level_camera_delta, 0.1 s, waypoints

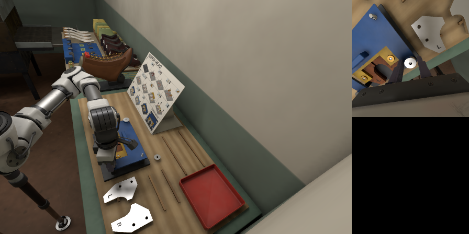R -158 558 347, 1 100 0, 11 0 -99, 36. Base. Camera 649, 10 65 76, 99 -15 0

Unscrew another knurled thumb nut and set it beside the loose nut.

R500500501500555500500 B499500500
